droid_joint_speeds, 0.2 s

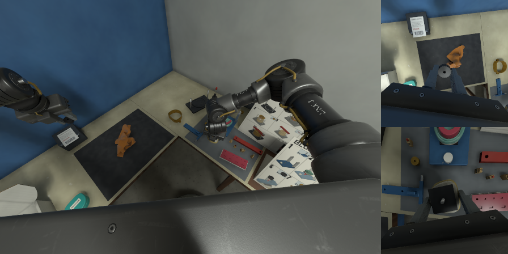R joints 85 15 -122 106 -67 -29 28, 482 -174 76, 26 -13 -96, -45 -89 0, 66. L joints 131 61 -126 128 -78 -5 -4, 464 436 340, 31 14 -94, 41 -91 0, 29. Torso joints 891. Base. Camera 122 -5 725, 56 -5 -83, -9 -100 0

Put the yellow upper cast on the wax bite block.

[0.36, 0.48, 0.00, 0.11, 0.40, 0.31, -1.56, 0.45, -0.03, 0.00, -0.01, -0.01, 0.02, -0.03, -0.01, 0.79, 0.011, 0.000, 0.000, 0.00]
